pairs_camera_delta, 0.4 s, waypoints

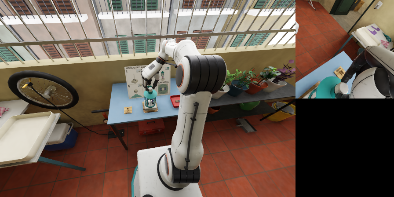R 21 -77 737, 0 66 75, -89 35 -30, 12, tips 21 43 176, 22 90 178, 9 62 103, -14 57 91, -30 56 82. Base. Head -9 49. Camera 1615, 0 -66 -75

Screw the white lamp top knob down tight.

position x=+0 y=+0 z=+0 rotation rx=+0.2 ry=+14.5 rz=+17.1 grip=-12 thumb thumb_x=+3 thumb_y=+24 thumb_z=-8 index index_x=+4 index_y=-23 index_z=-8 middle middle_x=+0 middle_y=+0 middle_z=-7 ring ring_x=+0 ring_y=+1 ring_z=-6 little little_x=+1 little_y=+1 little_z=-5 | base forward=+0 left=+0 turn_left=+0.0 | head pan=-0.1 tilt=+0.0
